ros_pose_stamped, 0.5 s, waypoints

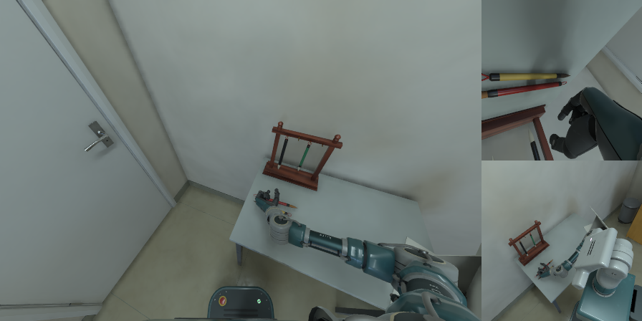R 502 -138 100, 92 -38 -11, 21 71 -67, 16, tips 15 22 124, 16 64 125, 6 44 73, -10 40 66, -21 39 59. Base. Camera 130 -3 745, 66 1 -75, 1 -100 0
pose: {position: {x: 0.5023, y: -0.1384, z: 0.1002}, orientation: {x: -0.127, y: 0.736, z: -0.356, w: 0.562}}
gripper: {position: 0.0164}
thumb: {thumb_x: 0.0151, thumb_y: 0.0223, thumb_z: 0.1239}
index: {index_x: 0.0158, index_y: 0.0638, index_z: 0.1247}
middle: {middle_x: 0.0062, middle_y: 0.0436, middle_z: 0.0733}
ring: {ring_x: -0.0097, ring_y: 0.0400, ring_z: 0.0656}
little: {little_x: -0.0212, little_y: 0.0393, little_z: 0.0589}
base: {forward: 0.0000, left: 0.0000, turn_left: 0.000}

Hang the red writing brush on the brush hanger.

pose: {position: {x: 0.4765, y: -0.1226, z: 0.0762}, orientation: {x: -0.314, y: 0.806, z: -0.371, w: 0.337}}
gripper: {position: 0.0131}
thumb: {thumb_x: 0.0152, thumb_y: 0.0266, thumb_z: 0.1245}
index: {index_x: 0.0145, index_y: 0.0666, index_z: 0.1254}
middle: {middle_x: 0.0061, middle_y: 0.0431, middle_z: 0.0746}
ring: {ring_x: -0.0107, ring_y: 0.0400, ring_z: 0.0660}
little: {little_x: -0.0208, little_y: 0.0393, little_z: 0.0595}
